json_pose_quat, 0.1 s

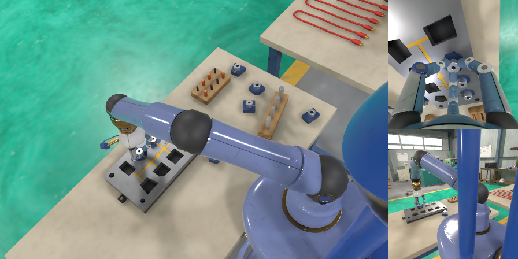R 610 154 911, 0 1 -100, 63 -78 -1, 19, tips 0 -16 146, 15 9 146, -16 9 145. Base. Camera -5 428 1965, 41 -36 -84, -76 -64 -10
{"arm": {"position": [0.610, 0.154, 0.911], "rotation": [0.006, -0.942, -0.335, -0.001], "gripper": 0.019, "thumb": [0.000, -0.016, 0.146], "index": [0.015, 0.009, 0.146], "middle": [-0.016, 0.009, 0.145]}, "base": [0.000, 0.000, 0.000]}

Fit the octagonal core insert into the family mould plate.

{"arm": {"position": [0.610, 0.154, 0.906], "gripper": 0.004, "thumb": [0.000, 0.009, 0.130], "index": [-0.016, -0.011, 0.122], "middle": [0.015, -0.008, 0.122]}}
